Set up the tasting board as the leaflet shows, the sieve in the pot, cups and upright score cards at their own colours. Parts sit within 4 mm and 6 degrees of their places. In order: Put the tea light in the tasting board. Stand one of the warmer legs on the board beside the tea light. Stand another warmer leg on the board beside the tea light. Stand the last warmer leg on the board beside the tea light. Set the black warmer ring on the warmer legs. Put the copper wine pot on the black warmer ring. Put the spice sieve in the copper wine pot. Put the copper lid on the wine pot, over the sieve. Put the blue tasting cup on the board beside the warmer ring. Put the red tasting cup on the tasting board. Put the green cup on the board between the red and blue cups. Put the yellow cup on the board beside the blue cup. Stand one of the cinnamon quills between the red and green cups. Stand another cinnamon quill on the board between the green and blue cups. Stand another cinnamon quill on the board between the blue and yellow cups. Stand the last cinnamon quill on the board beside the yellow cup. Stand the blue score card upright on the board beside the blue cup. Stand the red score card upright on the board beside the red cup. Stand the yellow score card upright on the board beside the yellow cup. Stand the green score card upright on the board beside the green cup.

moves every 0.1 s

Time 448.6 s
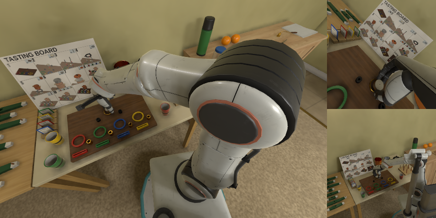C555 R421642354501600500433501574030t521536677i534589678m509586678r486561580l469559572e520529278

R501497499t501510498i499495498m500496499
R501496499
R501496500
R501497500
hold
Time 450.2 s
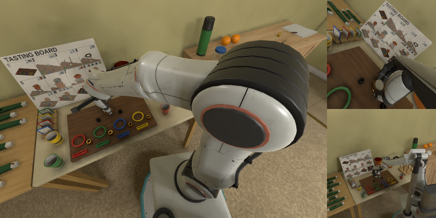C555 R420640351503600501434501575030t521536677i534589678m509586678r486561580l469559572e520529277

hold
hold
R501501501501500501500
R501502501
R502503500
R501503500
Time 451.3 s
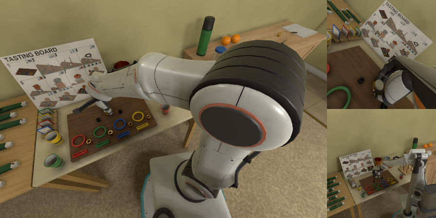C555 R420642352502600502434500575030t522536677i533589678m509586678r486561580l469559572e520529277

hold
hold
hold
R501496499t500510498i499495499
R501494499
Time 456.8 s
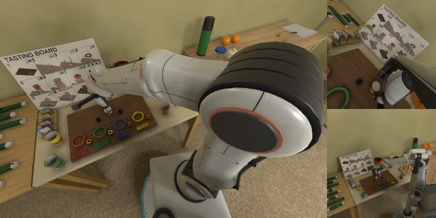C555 R421637352500600501433499574048t521530677i534605680m508595676r486557594l470555584e522528275

Rt500459499i493535499m500466445
Ri490528496m501480444
Rt500479496i492519495m501495468
Rm501498489
Rm501499494
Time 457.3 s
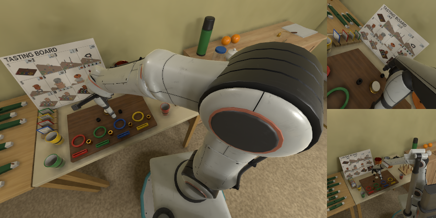C555 R421637352500600501433499574098t521485675i522648676m509562610r486557594l470555584e522528275

hold
hold
hold
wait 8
R509498505500499500500t500508501i500489502
R519497511501497501500t500513501i500484502
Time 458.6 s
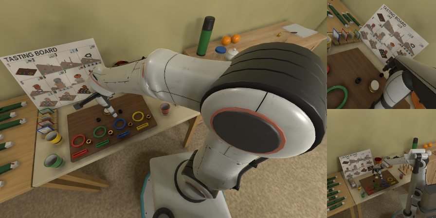C555 R423637354500600501432499573090t521490676i522641678m509562605r486557594l470555584e523528275

R529496516500495501500t500514501i500484501
R535496519500494500500t500512500i500488500
R538496521500494500500t500512500i500488500
R538495521500494500500t500512500i500488500
R538495521500493500500t500512500i500488499
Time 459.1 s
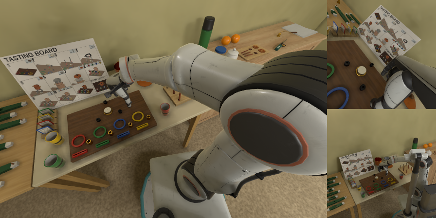C555 R442635364499600501424498565057t522511677i522618678m509562605r486557594l470555584e528528272

R540496523501493500500t500511500i500488491
R542496524501493500500t500509496i500488483
R545495525500492500500t500509491i502489481
R545495526500491499500t501510483i502490489
R546495527500491499500i502490496
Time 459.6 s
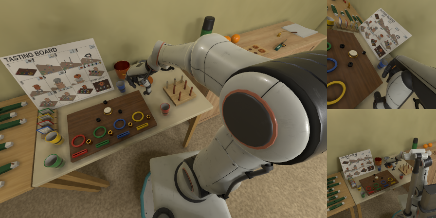C555 R463632377497600502416497554032t522527667i524599657m509562605r486557594l470555584e529528273

R546496526500492499500t501504490i501494499
R547496526500492499500t501507494i501495500
R547496526500492499500t501510496i500496500
R547495526500492499500t501510498
R546496526499492499500
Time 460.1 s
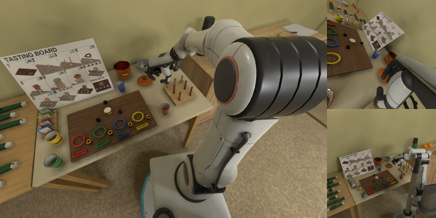C555 R491629393495600502408495539014t524541655i525590657m509562605r486557594l470555584e529529285

R540500523499493499500t500502500
R533504519500494498500t500501500
R520508510500496498500t500501500
R509511503t500500499i500498499
R502508500t501502498i501496498m500500497r500501497l500501497
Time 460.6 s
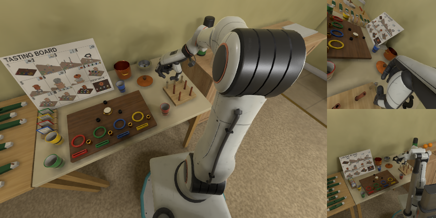C555 R503633399496600501405496532011t524543654i525589656m509562605r486557594l470555584e531532297

R500504499t500501500i500501500m499500500r499500500l500500501
Ri500501501r500500501l500500501
Rt500500501m500500502
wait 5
R500499499
hold
hold
hold
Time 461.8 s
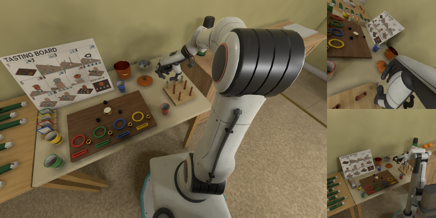C555 R503633399497600501405496532010t524544654i525589657m509561605r486557594l470555585e531532297

R499506497
R497514496499499500500
R498520497
R500521498
R501515499
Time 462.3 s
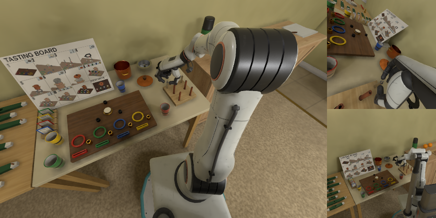C555 R502641398497600500405497531010t524544654i525589657m509561605r486557594l470555585e531533300

R500509499
R500504499
R500502499
hold
hold
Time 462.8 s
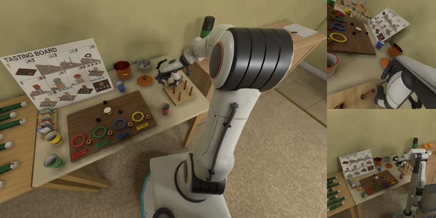C555 R502644398497600500405497531010t524544654i525589657m509561605r486557594l470555585e531534301

Rt500503500i500497500
Rt500505500i500495500
Ri500495500
Rt500503500i501495500
Rt500502500i501494500
Rt500503500i501494500
